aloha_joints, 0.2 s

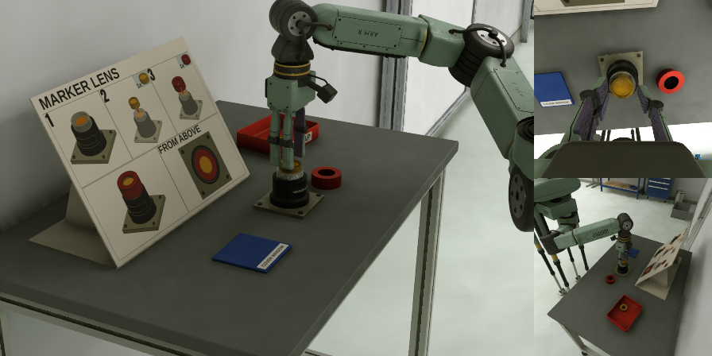R joints 54 107 -74 100 -70 102 -130, 700 -2 103, 0 0 -100, 2 -100 0, 48. Torso joints 608. Camera -95 1256 727, 51 -76 -41, -83 -56 0
[0.936, 1.870, -1.288, 1.751, -1.218, 1.780, -2.268, 0.40, 0.608]

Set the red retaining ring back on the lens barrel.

[0.983, 1.882, -1.255, 1.727, -1.203, 1.816, -2.323, 0.40, 0.608]
